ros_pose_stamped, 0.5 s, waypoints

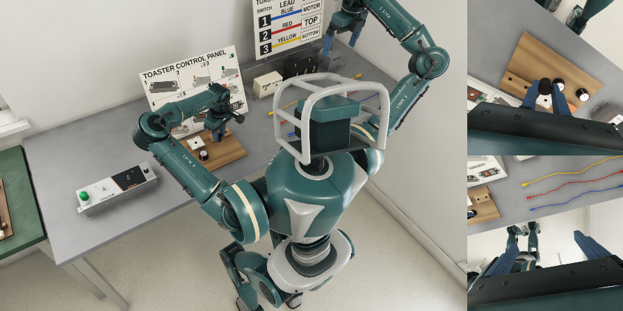R 336 -344 431, 0 0 -100, 0 -100 0, 110. L 426 68 120, 1 -1 -100, -34 94 -1, 26. Base. Camera -277 458 1016, 52 -34 -78, -51 -86 4
right_pose: {position: {x: 0.3356, y: -0.3438, z: 0.4310}, orientation: {x: -1.000, y: 0.000, z: 0.000, w: 0.000}}
right_gripper: {position: 0.1100}
left_pose: {position: {x: 0.4258, y: 0.0682, z: 0.1203}, orientation: {x: -0.173, y: 0.985, z: -0.005, w: 0.007}}
left_gripper: {position: 0.0260}
base: {forward: 0.0000, left: 0.0000, turn_left: 0.000}

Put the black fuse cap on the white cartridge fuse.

right_pose: {position: {x: 0.3358, y: -0.3438, z: 0.4309}, orientation: {x: -1.000, y: 0.000, z: 0.000, w: 0.000}}
left_pose: {position: {x: 0.4407, y: 0.2362, z: 0.1201}, orientation: {x: -0.457, y: 0.889, z: -0.002, w: 0.003}}
left_gripper: {position: 0.0003}
base: {forward: -0.0001, left: 0.0001, turn_left: 0.000}
